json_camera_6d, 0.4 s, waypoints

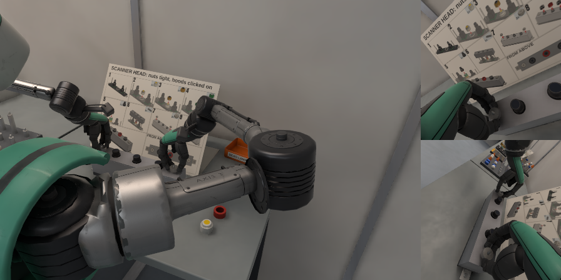R -100 74 875, -3 87 50, -87 -27 41, 16, tips 16 30 124, 24 63 125, 6 60 125, -10 42 56, -22 42 51. L -331 19 946, -5 87 49, -18 47 -86, 16, tips 14 -31 124, 24 -63 126, 6 -60 125, -10 -42 56, -22 -42 51. Base. Camera 598, 5 -87 -50
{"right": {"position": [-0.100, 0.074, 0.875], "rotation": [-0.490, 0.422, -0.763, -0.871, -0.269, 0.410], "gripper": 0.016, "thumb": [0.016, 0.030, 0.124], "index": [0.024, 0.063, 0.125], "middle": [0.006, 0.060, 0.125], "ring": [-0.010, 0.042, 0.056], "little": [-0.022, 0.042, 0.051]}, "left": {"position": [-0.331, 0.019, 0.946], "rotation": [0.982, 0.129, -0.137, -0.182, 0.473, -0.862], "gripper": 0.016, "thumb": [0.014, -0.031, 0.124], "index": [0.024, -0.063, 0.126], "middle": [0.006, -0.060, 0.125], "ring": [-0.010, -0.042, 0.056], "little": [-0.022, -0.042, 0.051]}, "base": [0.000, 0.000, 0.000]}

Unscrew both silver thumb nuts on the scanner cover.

{"right": {"position": [-0.102, 0.074, 0.875], "rotation": [0.423, 0.464, -0.778, -0.905, 0.174, -0.388], "gripper": 0.002, "thumb": [0.016, 0.049, 0.117], "index": [0.023, 0.053, 0.122], "middle": [0.005, 0.051, 0.120], "ring": [-0.011, 0.043, 0.056], "little": [-0.021, 0.041, 0.052]}, "left": {"position": [-0.329, 0.021, 0.944], "rotation": [0.715, -0.309, 0.628, 0.698, 0.376, -0.610], "gripper": 0.002, "thumb": [0.019, -0.050, 0.118], "index": [0.022, -0.050, 0.122], "middle": [0.006, -0.052, 0.121], "ring": [-0.010, -0.042, 0.057], "little": [-0.022, -0.042, 0.051]}, "base": [0.000, 0.000, -0.001]}
